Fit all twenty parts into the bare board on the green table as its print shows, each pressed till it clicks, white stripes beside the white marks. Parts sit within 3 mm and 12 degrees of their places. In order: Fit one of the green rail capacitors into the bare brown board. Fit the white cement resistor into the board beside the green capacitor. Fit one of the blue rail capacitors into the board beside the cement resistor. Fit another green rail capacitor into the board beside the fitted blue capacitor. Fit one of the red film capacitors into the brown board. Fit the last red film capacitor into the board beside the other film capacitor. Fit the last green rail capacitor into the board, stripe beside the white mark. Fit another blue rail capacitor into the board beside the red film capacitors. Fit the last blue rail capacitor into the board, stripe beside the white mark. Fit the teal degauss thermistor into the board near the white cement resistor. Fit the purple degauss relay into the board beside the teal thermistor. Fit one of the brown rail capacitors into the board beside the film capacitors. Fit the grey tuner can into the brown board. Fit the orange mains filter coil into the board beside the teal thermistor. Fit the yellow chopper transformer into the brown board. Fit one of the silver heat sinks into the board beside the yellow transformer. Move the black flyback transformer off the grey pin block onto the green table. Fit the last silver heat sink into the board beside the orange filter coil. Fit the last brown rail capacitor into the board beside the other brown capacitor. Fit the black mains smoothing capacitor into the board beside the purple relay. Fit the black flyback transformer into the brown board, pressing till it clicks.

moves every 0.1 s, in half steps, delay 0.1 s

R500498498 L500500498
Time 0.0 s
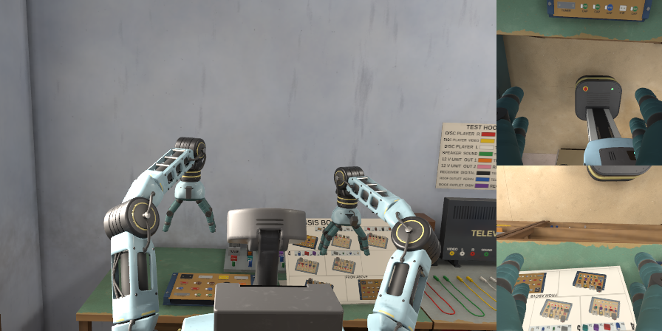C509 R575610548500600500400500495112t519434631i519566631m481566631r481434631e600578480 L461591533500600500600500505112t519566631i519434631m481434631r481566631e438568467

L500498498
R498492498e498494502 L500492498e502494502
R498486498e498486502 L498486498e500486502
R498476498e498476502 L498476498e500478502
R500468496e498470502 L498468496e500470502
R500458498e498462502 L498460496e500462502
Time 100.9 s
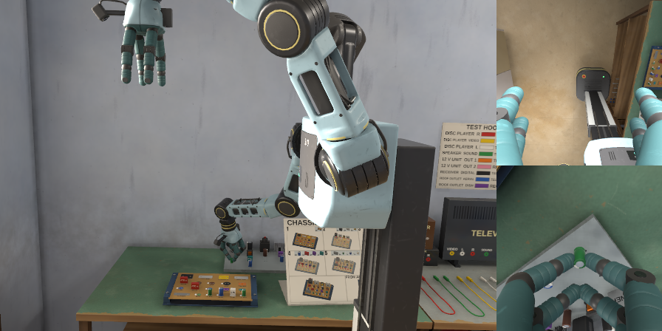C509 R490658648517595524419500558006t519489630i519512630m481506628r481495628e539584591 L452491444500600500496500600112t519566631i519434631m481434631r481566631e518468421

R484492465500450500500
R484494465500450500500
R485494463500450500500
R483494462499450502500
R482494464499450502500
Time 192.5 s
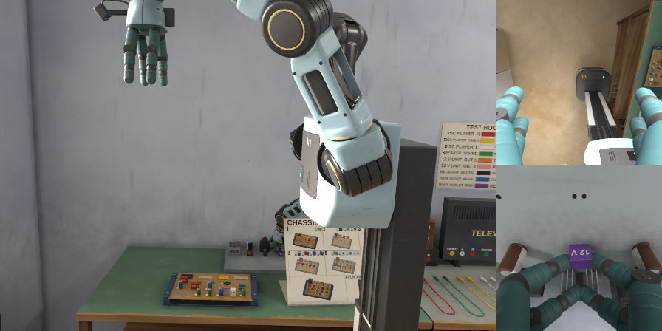C509 R540663683499586551400500498014t518486629i519517630m481505626r481496626e570572599 L454491443500600500495500600112t519566631i519434631m481434631r481566631e519468421

R501486498
R500470496
R490446489
R478432479
R451426461
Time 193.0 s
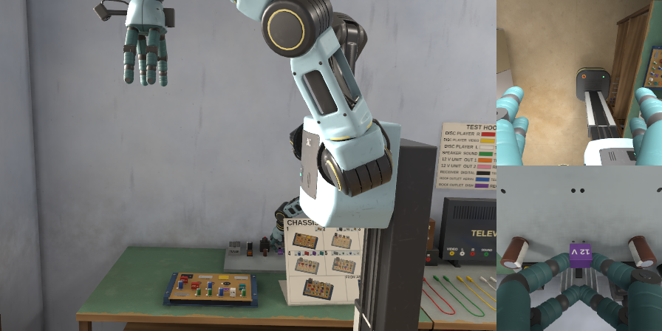C509 R539659683499586551400500498014t519486629i519517630m481505626r481496626e573570599 L454491444500600500495500600112t519566631i519434631m481434631r481566631e519468421

R428430442
R410442421
R405454406
R405466395
R408474387t499532480i500451458r500534469
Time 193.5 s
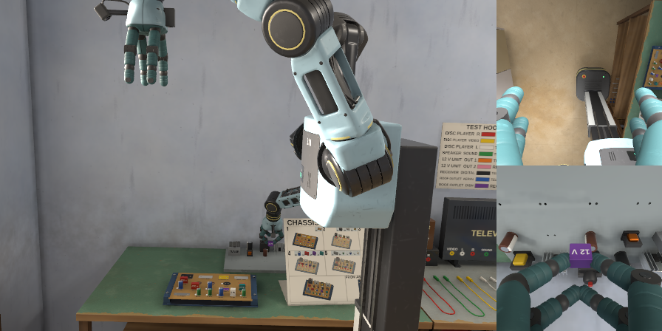C509 R526647671499586552400500498014t519486629i519517630m481505626r481496626e579568597 L454491443500600500495500600112t519566631i519434631m481434631r481566631e519468421

R412482380
R416486373
R423492370
R425496367
R430502365
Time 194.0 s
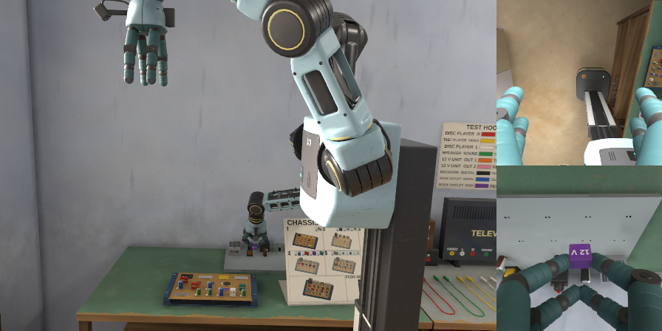C509 R508643647499585552400500498014t518486629i519517630m481505626r481496626e577574592 L454491443500600500495500600112t519566631i519434631m481434631r481566631e519468421

R434504363
R437508362
R439510362
R444516362
R447520364
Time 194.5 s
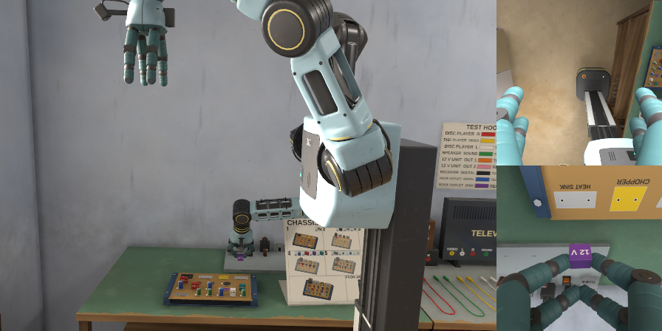C509 R495644620499585552400500498014t518486629i519517630m481505626r481496626e571582586 L454491443500600500495500600112t519566631i519434631m481434631r481566631e520468421

R454524376
R459528390
R471530414
R479528435
R489520460
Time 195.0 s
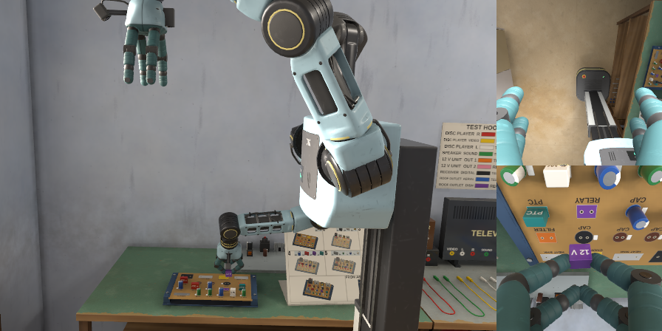C509 R486649596499585552400500498014t518486629i519517630m481505626r481496626e562590576 L454491443500600500495500600112t519566631i519434631m481434631r481566631e520468421

hold
Ri501451457
hold
hold
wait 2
R502500501
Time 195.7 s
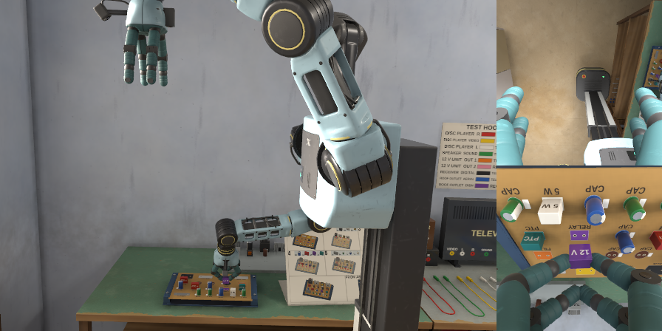C509 R485652591499586551400500498014t518486629i519517630m481505626r481496626e560591574 L454491443500600500495500600112t519566631i519434631m481434631r481566631e520468421

hold
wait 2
R503508507501496503500
R503518511501494506500
R503526511
R502528508
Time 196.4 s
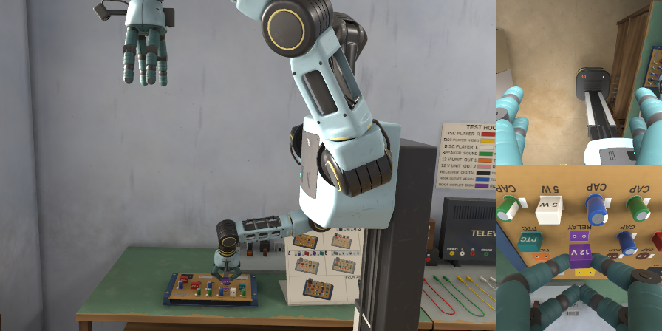C509 R485654592497586552400498496014t518486629i519517630m481505626r481496626e561591574 L454491443500600500495500600112t519566631i519434631m481434631r481566631e520468421

R501524503
R502518501
R501514498
R503512499
R502514501
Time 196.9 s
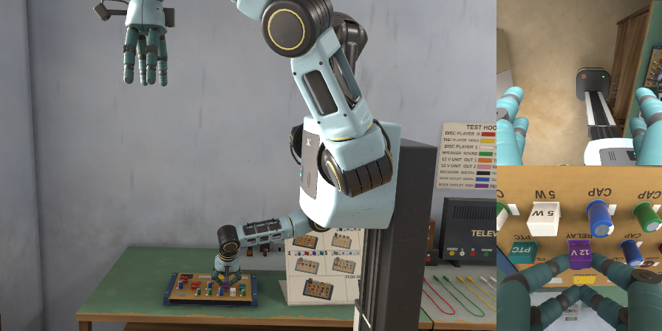C509 R485658593495585552400497495014t518486629i519517630m481505626r481496626e560591574 L454491443500600500495500600112t519566631i519434631m481434631r481566631e520468421

R503518502
R502520504
R502524504
R504526505
R504526505t501533478i500452459
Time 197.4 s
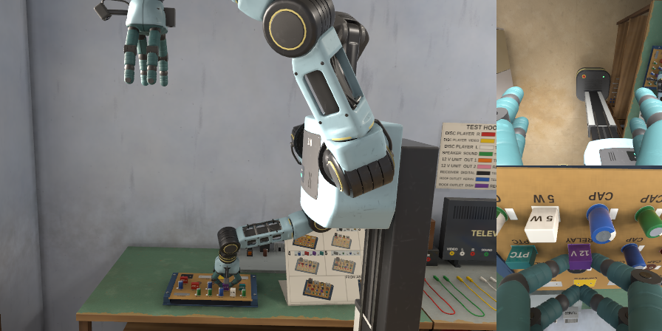C509 R485659592495585552400497495014t518486629i519516630m481505626r481496626e560591574 L454491443500600500495500600112t519566631i519434631m481434631r481566631e519468421

hold
hold
hold
R502512504
R502502501t500526486i500460473m500472479r500528479
R502498501t500509496i500484494m500489494r500511494
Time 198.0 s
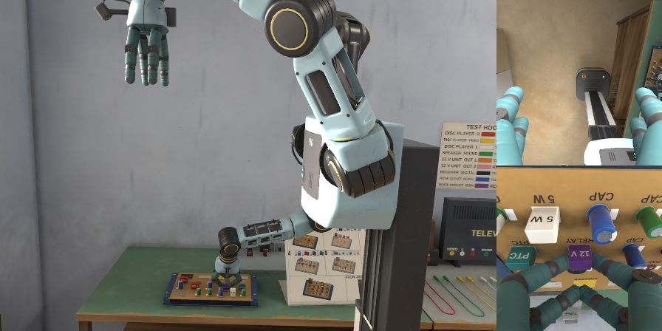C509 R485659593494586551400496495014t518486628i519516630m481505626r481496626e560591574 L455491442500600500495500600112t519566631i519434631m481434631r481566631e519468421

Rt500499500i500501500m500501500r500499500
R503498499t500497500i500503500m500503500r500497500
R503494499t500497500i500504500m500503500r500497500
R503482499
R503468502
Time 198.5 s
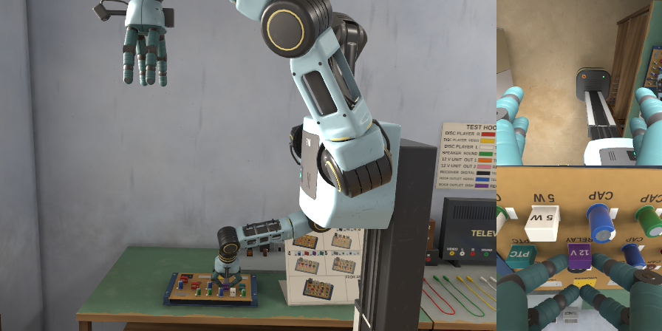C509 R485659593495586552400498495021t518482629i519520630m481508627r481492626e560591574 L454491443500600500495500600112t519566631i519434631m481434631r481566631e520468421

R505452515500500500500t500500501m500507502r500492502
R508442533t500498501i500501500m500510503r500489503
R515442563498500499500t500497502i500501501m500511504r500489504
R523446592m500508503r500492503e527470552
R533456614497502498500m500505502r500495502
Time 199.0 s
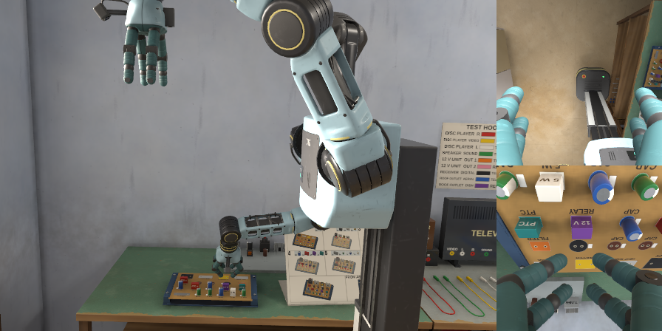C509 R486650597495586551400498495026t518480630i519521630m481517629r481483629e563589577 L454491443500600500495500600112t519566631i519434631m481434631r481566631e520468421

R541464624496502500500t500499500i500501500m500503501
R550474629
R558480627497500501500r500499500
R564486624498500499500m500501500r500499500
R571488621497502498500
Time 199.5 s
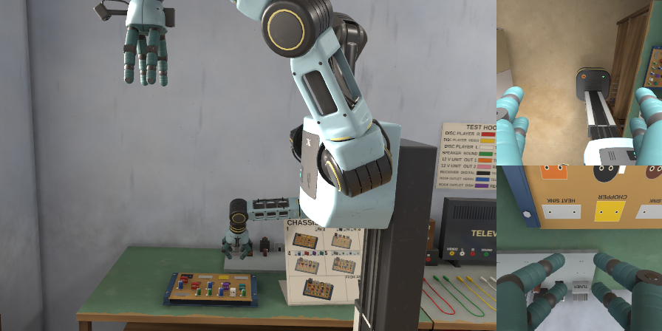C509 R493643622496587548400498496029t518478631i519523631m481522631r481478631e570581588 L454491443500600500495500600112t519566631i519434631m481434631r481566631e520468421

R580492615
R587496610497502498500
R596502604
R604506599497502501500
R610508591497502501500
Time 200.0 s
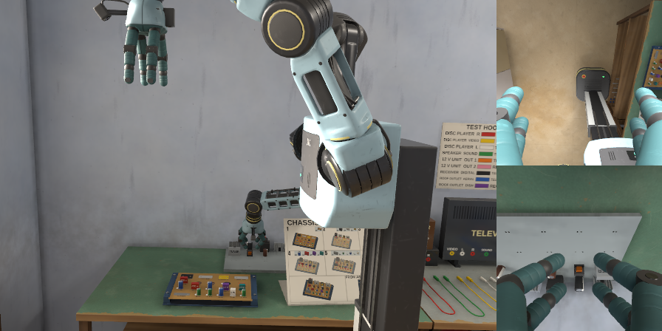C509 R507642643498589546400499497029t518478631i519523631m481522631r481478631e578573592 L454491443500600500495500600112t519566631i519434631m481434631r481566631e519468421

R616512583
R618514575498500499500e531480491
R622518568497500498500e524490484
R625522560e520496482
R626528551497502498500e511508479
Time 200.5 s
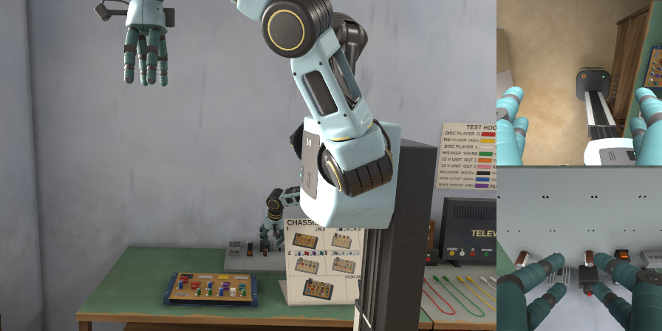C509 R531645663498590543400499497029t518478631i519523631m481522631r481478631e585568592 L454491444500600500495500600112t519566631i519434631m481434631r481566631e519468421

R616532541e506510483
R600536531498502499500
R577536519
R557532514
R535520508
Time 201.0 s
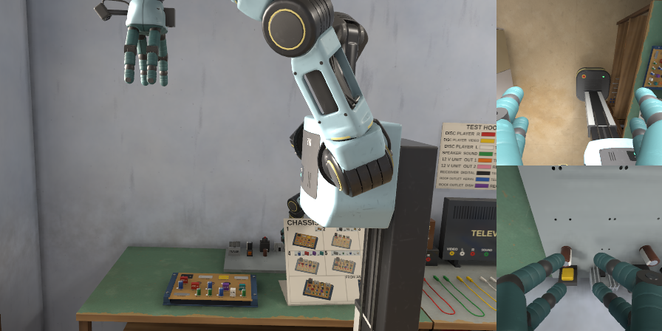C509 R553652672499591541400500498029t518478631i519523631m481522631r481478631e587568589 L454491443500600500495500600112t519566631i519434631m481434631r481566631e519468421

hold
hold
hold
R501500498
hold
hold
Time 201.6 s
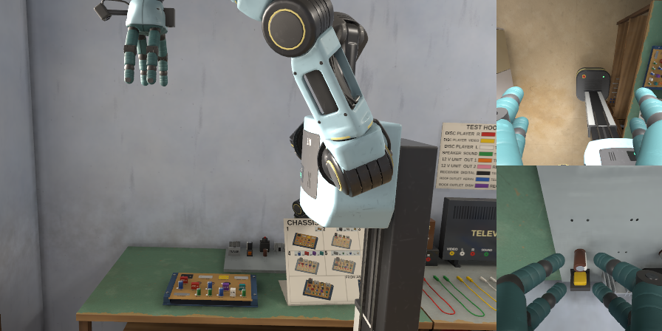C509 R557655673499591542400500498029t518478631i519523631m481522631r481478631e586569589 L454491443500600500495500600112t519566631i519434631m481434631r481566631e519468421

R501500510
R501500522
R500504538497500501500
R500508549
R501516548500500500500
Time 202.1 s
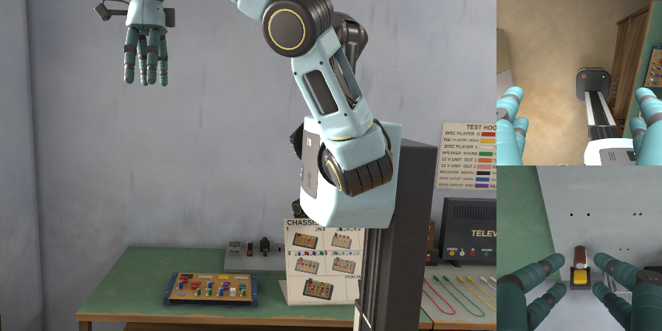C509 R557655676499591541400500498029t518478631i519523631m481522631r481478631e584569592 L454491443500600500495500600112t519566631i519434631m481434631r481566631e519468421

R500522538
R501526522
R501524510
R502516501
hold
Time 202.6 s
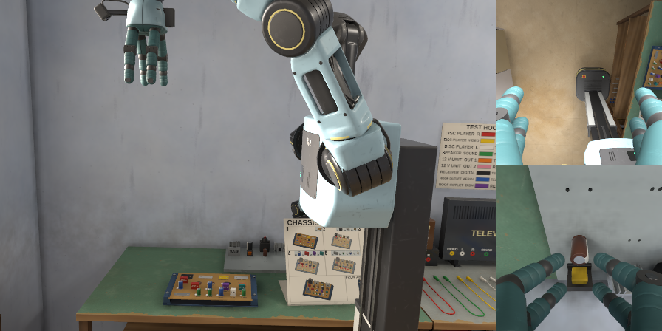C509 R556660684499591541400500498029t518478631i519523631m481522631r481478631e574570598 L454491444500600500495500600112t519566631i519434631m481434631r481566631e519468421

hold
Rt500504500i500495500m500495500r500505500
hold
Rt500504500i500495500m500495500r500505500
Rt500504500i500496500m500496500r500504500
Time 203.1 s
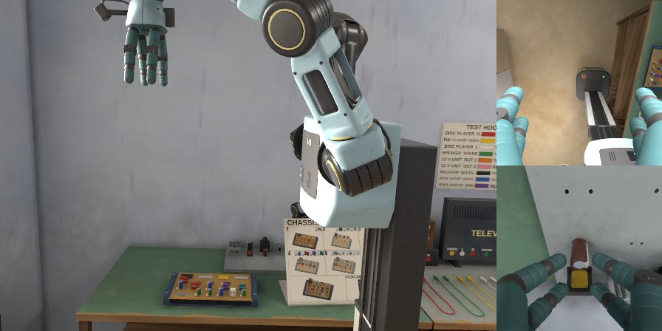C509 R557661684499591541400500498023t518480631i519520631m481519631r481481631e573571598 L454491443500600500495500600112t519566631i519434631m481434631r481566631e519468421

Rt500507498i500489496m500489496r500511496
Rt500502500i500498500m500498500r500502500
Rt500507498i500488496m500489496r500511496
Rt500514494i500478490m500481491r500519491
Rt500521489i500468482m500472483r500528483
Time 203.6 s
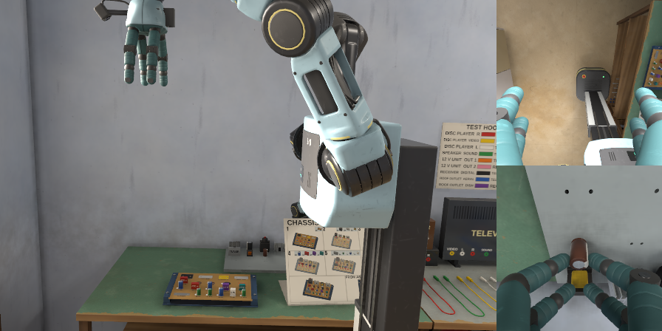C509 R557661684499591541400500498016t518484631i519516631m481512630r481488630e573571598 L454491443500600500495500600112t519566631i519434631m481434631r481566631e519468421

Rt500526485i500462473m500470478r500529478
Rt500526485i500461472m500470477r500529477
Rt500524487i500462474m500472480r500528480
Rt501519492i500469482m500479487r500521487
Rt501513495i500477489m500487493r500513493
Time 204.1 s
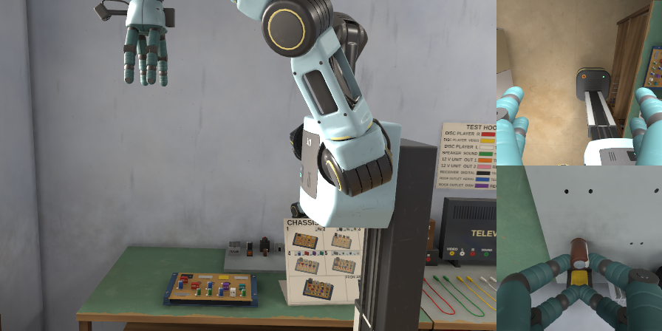C509 R556661684499591541400500498011t518487629i519514630m481505627r481495627e573571598 L454491443500600500495500600112t519566631i519434631m481434631r481566631e519468421

Rt500511496i500479491m500489495r500511495
hold
hold
hold
hold
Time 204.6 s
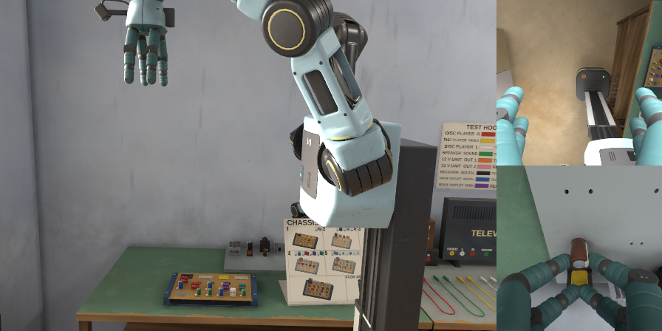C509 R556661684499591541400500498012t518486630i519514631m481506628r481494628e573571598 L454491443500600500495500600112t519566631i519434631m481434631r481566631e519468421

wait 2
R502486497
R499470494
R487452490
R468440483
R441438471t500514494i500477488m500486492r500514492
R416442458t500517493i500473485m500482489r500518489
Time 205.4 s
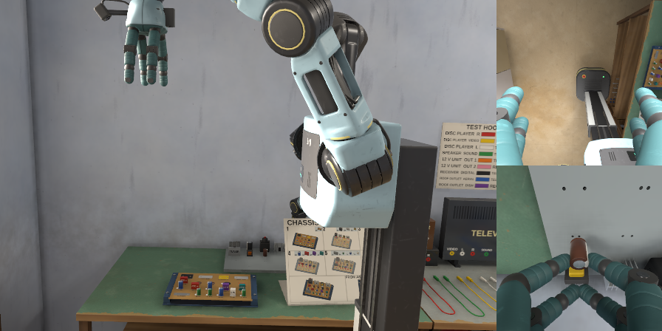C509 R555655683499591541400500498012t518486630i519514631m481506628r481494628e578569597 L454491443500600500495500600112t519566631i519434631m481434631r481566631e519468421

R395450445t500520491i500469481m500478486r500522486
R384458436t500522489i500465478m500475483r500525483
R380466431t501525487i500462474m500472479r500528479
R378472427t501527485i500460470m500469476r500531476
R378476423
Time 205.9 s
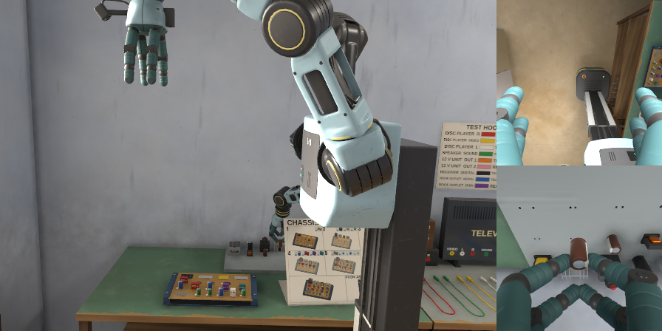C509 R535645672500591541400500498011t518486630i519514630m481505627r481495627e582568594 L454491443500600500495500600112t519566631i519434631m481434631r481566631e519468421

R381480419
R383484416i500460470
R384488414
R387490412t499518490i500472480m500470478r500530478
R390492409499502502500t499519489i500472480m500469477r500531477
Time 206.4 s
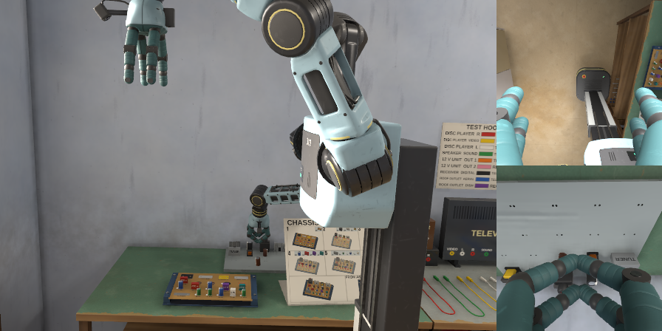C509 R511642656500591541400500498000t519494627i519503626m481505627r481495627e575573595 L454491443500600500495500600112t519566631i519434631m481434631r481566631e519468421

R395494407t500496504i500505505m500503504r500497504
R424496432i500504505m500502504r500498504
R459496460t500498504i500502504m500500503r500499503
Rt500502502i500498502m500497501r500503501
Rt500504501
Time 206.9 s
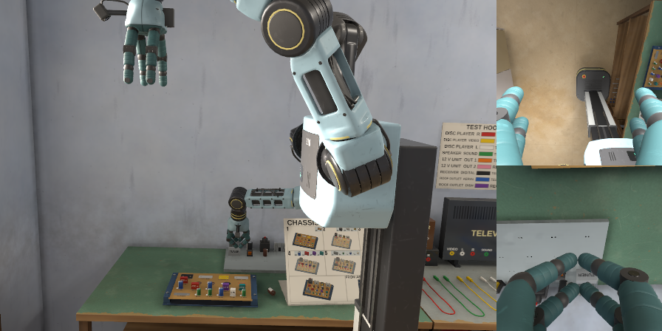C509 R493641640500591541400500499000t519490631i519507631m481507631r481493631e565578594 L453491443500600500495500600112t519566631i519434631m481434631r481566631e520468421

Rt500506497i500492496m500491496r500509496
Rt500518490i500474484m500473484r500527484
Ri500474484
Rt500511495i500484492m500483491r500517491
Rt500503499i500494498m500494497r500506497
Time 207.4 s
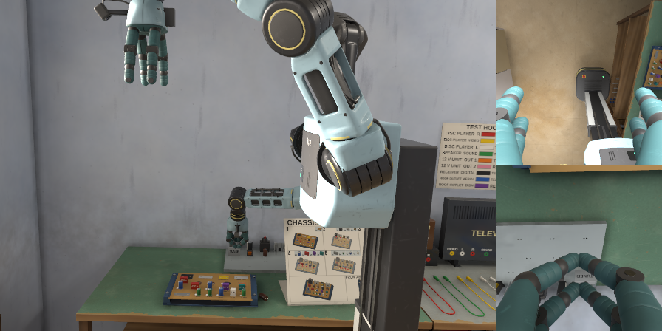C509 R492641640499591541400500499000t519494630i519504631m481505631r481495631e565578594 L454491443500600500495500600112t519566631i519434631m481434631r481566631e520468421

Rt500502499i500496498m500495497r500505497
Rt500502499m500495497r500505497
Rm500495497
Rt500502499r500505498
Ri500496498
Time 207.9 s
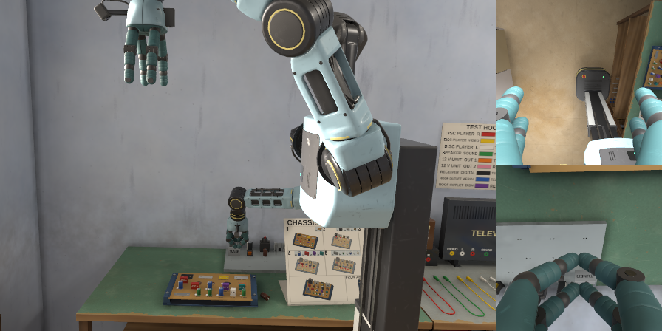C509 R492641640499591541400500499000t519493631i519505631m481506631r481494631e565578594 L454491443500600500495500600112t519566631i519434631m481434631r481566631e520468421

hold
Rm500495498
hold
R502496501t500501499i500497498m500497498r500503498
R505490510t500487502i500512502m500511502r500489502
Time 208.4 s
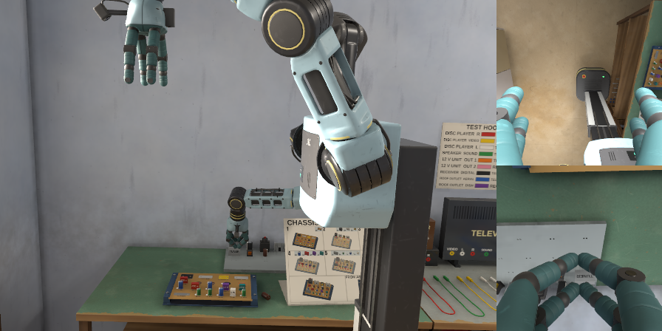C509 R492641640499591541400500499000t519493631i519505631m481506631r481494631e565578594 L454491443500600500495500600112t519566631i519434631m481434631r481566631e520468421

R510484522500504500500t500464503i500537503m500536503r500463503
R517484534500514500500t500453500i500550500m500549500r500450500
R523484542497524501500t500464498i500541498m500541498r500459498
R527486547497534501500
R531488545497540501500m500510498r500491498
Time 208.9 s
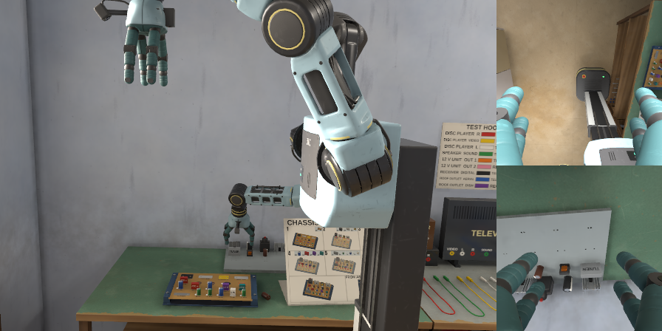C509 R495639646502592540400500507089t519446632i519551633m481552633r481448633e564578595 L454491443500600500495500600112t519566631i519434631m481434631r481566631e520468421

R531490540497546501500t500499499i500503499m500503499r500497499
R533492534494548501500
R533492530496550502500
R532494524496550502500
R532494520496550502500m500499500r500501500
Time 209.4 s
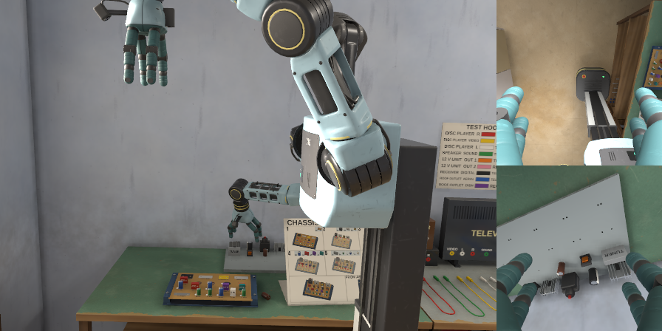C509 R501637654514593534408499539097t519443631i519556631m481557631r481443631e560578596 L454491443500600500495500600112t519566631i519434631m481434631r481566631e520468421

R532494517496550502500
R532494513496550502500
R531496510496550502500
R532496508496550502500
R531496507498550503500
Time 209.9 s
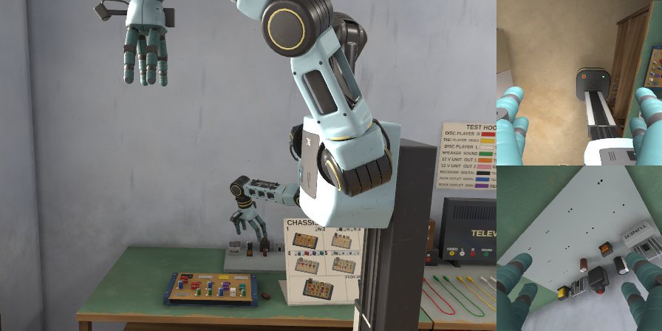C509 R507637657522594525427500568097t519443631i519556631m481556631r481444631e555579596 L454491443500600500495500600112t519566631i519434631m481434631r481566631e520468421

R530496504498550503500
R529496502498550503500
R528498501498550503500
R527496498498550503500
R527498498500550504500
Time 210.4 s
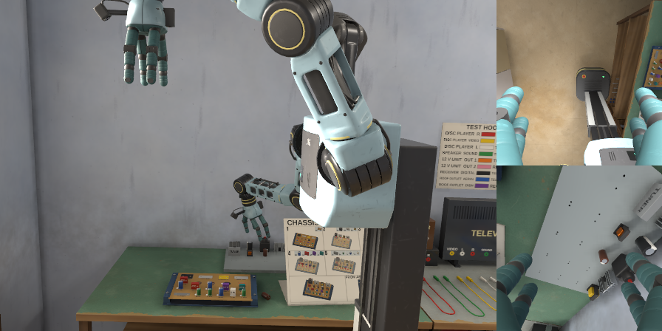C509 R513636658527595514455500589097t519443631i519556631m481556631r481444631e552580596 L454491443500600500495500600112t519566631i519434631m481434631r481566631e520468421

R525496497500550504500
R524498496500550504500
R525498494500550504500
R523498493500548504500
R523498493500548504500
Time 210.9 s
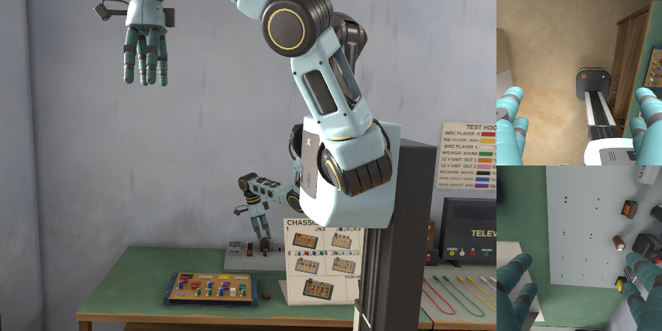C509 R518636657527596503489500599097t519443631i519556631m481556631r481444631e550581595 L454491443500600500495500600112t519566631i519434631m481434631r481566631e520468421

R521498492500548504500
R521498492501550506500
R520498491501550506500
R520498491501550506500
R520498491502550504500
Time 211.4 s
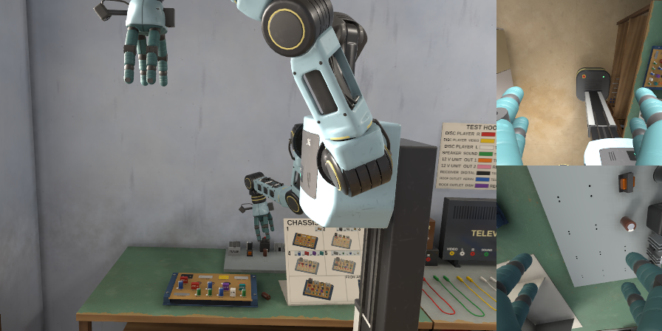C509 R522636656523597495523500597097t519443631i519556631m481556631r481444631e549582593 L454491443500600500495500600112t519566631i519434631m481434631r481566631e520468421

R517498492502550504500
R515498491502550504500
R515498491502550504500
R515498491502548504500
R515498491502548504500
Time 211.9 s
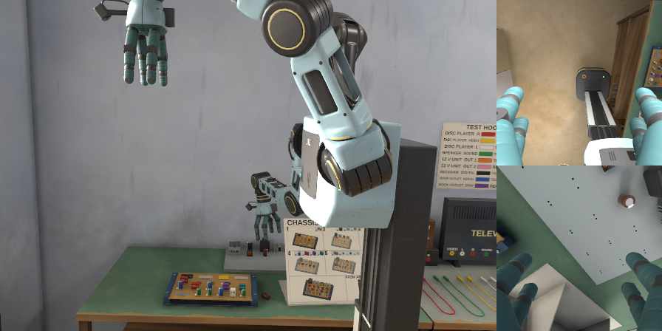C509 R525636655517598489556500583097t519443631i519556631m481556631r481444631e547584591 L454491443500600500495500600112t519566631i519434631m481434631r481566631e520468421

R513498490502544504500
R512498491503540502500
R510500492503532502500
R506500494502524501500
hold
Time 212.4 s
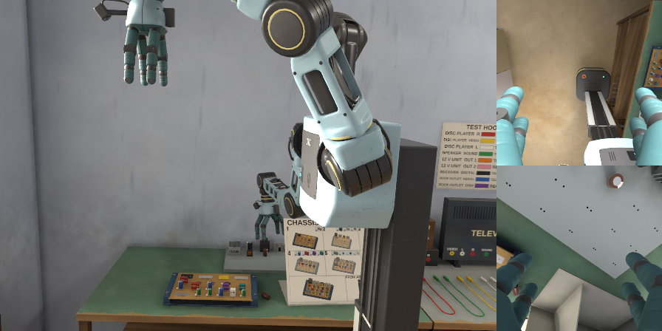C509 R526636653511599487576500565097t519443631i519556631m481556631r481444631e546586588 L454491443500600500495500600112t519566631i519434631m481434631r481566631e520468421

R504498498500508500500
hold
hold
hold
Re514498504
R501498498e537490513
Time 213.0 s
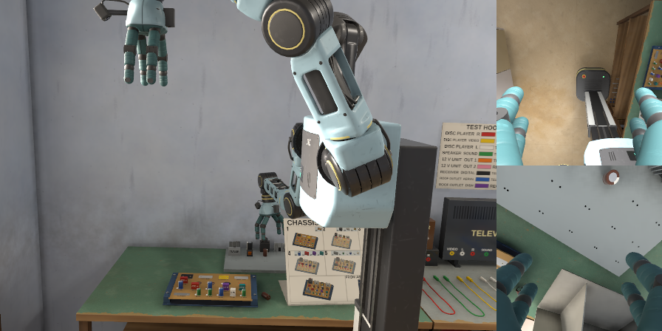C509 R527636653510599486580500560097t519443631i519556631m481556631r481444631e546586588 L454491443500600500495500600112t519566631i519434631m481434631r481566631e520468421

Re562480524
Re577466531
Re580456538
Re578446541
R500498493499498502500t500509500i500492500m500492500r500507500e567446539
